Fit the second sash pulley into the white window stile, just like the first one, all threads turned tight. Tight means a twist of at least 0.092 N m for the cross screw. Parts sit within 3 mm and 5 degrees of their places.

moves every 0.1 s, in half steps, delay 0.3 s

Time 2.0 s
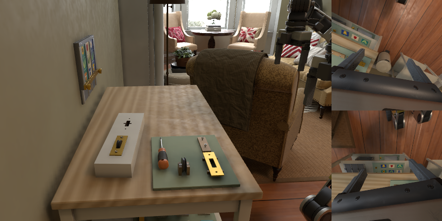C522 R614552485500600500530500404110e647502549 L598559393500600500530500405110e648518344

hold
B504500497
B513500487
B525499475
L496502501 B537499463
B547498454
R498500501 B555497446
R499500503 B560497440
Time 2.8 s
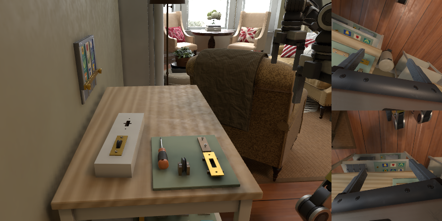C522 R610552488500600500524500403110e646502550 L588559397500600500525500403110e639518344

B562497437
B562496438
L501500502 B560496441
B555497445
R502500499 B547498452
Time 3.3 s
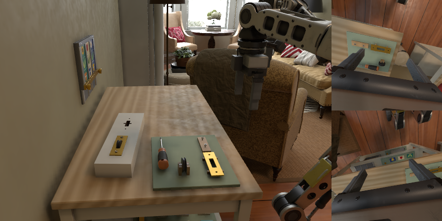C522 R591552502500600500503500400110e641502554 L550559417500600500503500400110e591518354

B538499462
R502500499 L502498499 B527499473
L501498497 B514499485
B504500498
L503498497 B499500510
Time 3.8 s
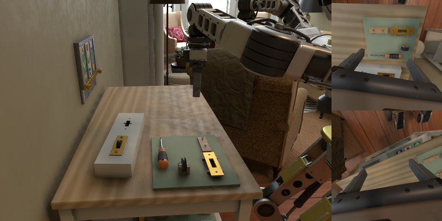C522 R578552516500600500484500401110e637502558 L523559441500600500485500401110e548518373

B499500521
R497500499 B500500532
L499500498 B500500542
B500500551
R499500498 B501500559
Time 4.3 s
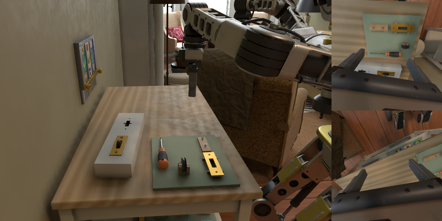C522 R574552515500600500487500401110e633502559 L521559438500600500488500401110e545518373

B501500566
B500500571
B500500574
L502500499 B500500576
B500500577
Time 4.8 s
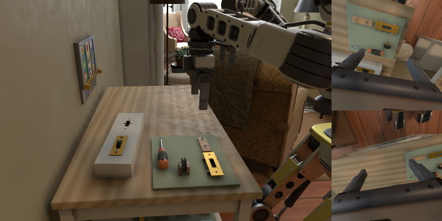C522 R558552498500600500509500400110e607501555 L523559412500600500510500400110e560518355

B500500576
L500500500 B500500572
B500500567
B500500561
B500500553
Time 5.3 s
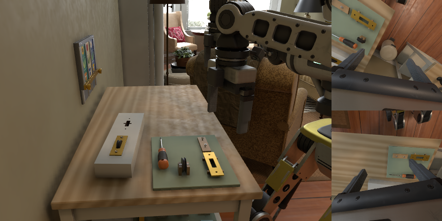C522 R542552470500600500540500408110e568501537 L537559377500600500541500409110e592519333

B500500544
B500500534
B500500523
R501500502 L499500503 B500500512
L497500503
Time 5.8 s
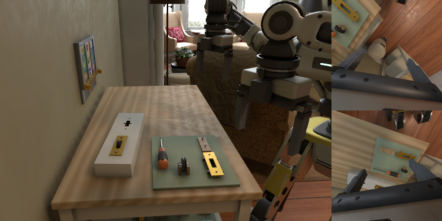C522 R537552453500600500556500417110e552501524 L549559360500600500556500417110e610519327

R499500503
hold
R500500500
hold
hold
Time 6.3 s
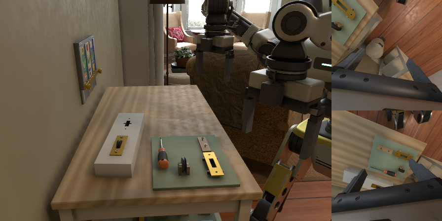C522 R537552450500600500559500419110e548502521 L551559357500600500559500419110e615519327

hold
R498500501500504500500
R495500504497508499500
R489502506496514500500
R486504507495520498500e505512513
R484504508492524496500e508514516
R483506511490530497500e509520518
R479510512490534495500e508526521
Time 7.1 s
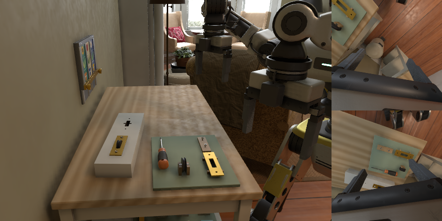C522 R536552450500600498553498415110e548504522 L551559357500600500559500419110e615518327

R476512511489538493500e505532519
R474514512488540492500e503538520
R474518510489544487500e501542519
R475524507488546485500e500546517
R476528505488546485500e499550513
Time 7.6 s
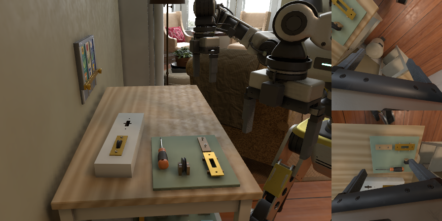C522 R530555453503599489526488404110e550510528 L551559357500600500559500419110e615519327

R478530499489546483500e495552510
R480536492488546479500e491556503
R481540484490546478500e487556499
R485542476494544477500e479554491
R486544469497540474500e477556485
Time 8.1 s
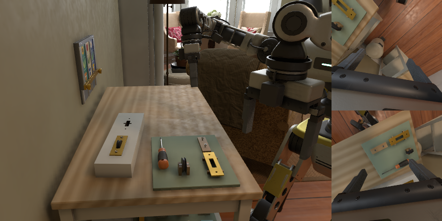C522 R524561455510596475480477405110e550524532 L551559357500600500559500419110e615519327

R490544461497538474500e470554477
R493544453501536474500e467544469
R497542446504532477500e465538462
R502540442507530478500e466532459
R504538441512528481500e464526454
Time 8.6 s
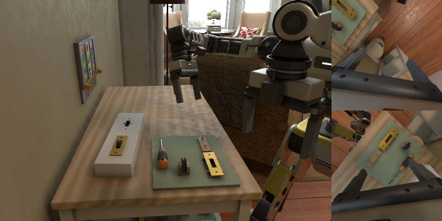C522 R519573447519591463439481423110e544539529 L551559357500600500559500419110e615518326

R506536440515526484500e462514448
R506532442517524487500e463506446
R507528444518522491500e465498445
R505526449519520495500e467490444
R502524454521520499500e470486443
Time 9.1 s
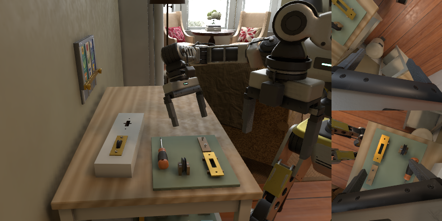C522 R520584431527590465418502443110e534547516 L551559357500600500559500419110e615518327

R501522461522520502500e474480446
R498518467521520505500e477474451
R492514473520520508500e481468456
R488510479519518512500e485468459
R486508484518518513500e488468462
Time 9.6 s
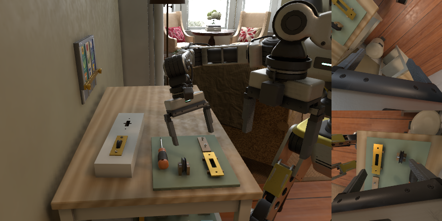C522 R521591418525594477409515462110e525544500 L551559357500600500559500419110e615518327

R485506488516516513500e493472464
R484504491514514514500e495470468
R485504493511514513500e496470472
R483500495509512512500e498474477
R485498499508508510500e499480485
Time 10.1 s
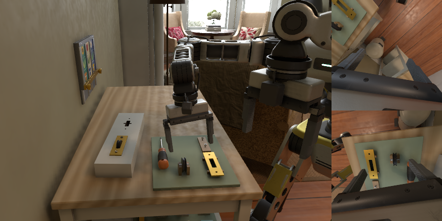C522 R517594412512599491402510482110e521536488 L551559357500600500559500419110e615518327

R489498500505506507500e499488485
R493498498504506505500e500490494
hold
hold
hold
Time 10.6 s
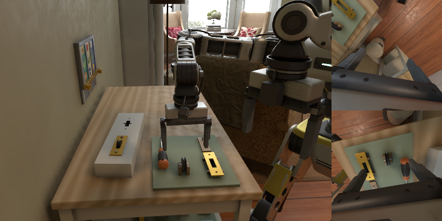C522 R514594411501600499400501492110e520530483 L551559357500600500559500419110e615518327

R498522501500500500460
R498542501498500501460
R500546500498500501460
R500542500500500500460
R500536500500500500468
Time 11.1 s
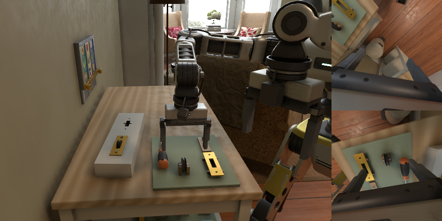C522 R513596411500600500400500493106e520530482 L551559357500600500559500419110e615518327

R500530500
R500516500
R500504500
hold
R500500500500500500466
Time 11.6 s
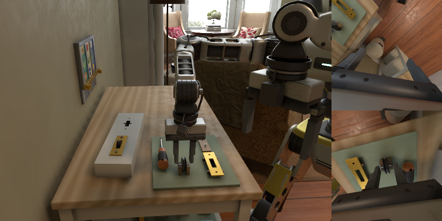C522 R513607411500600500400500494034e520535481 L551559357500600500559500419110e615518327

hold
hold
hold
hold
hold
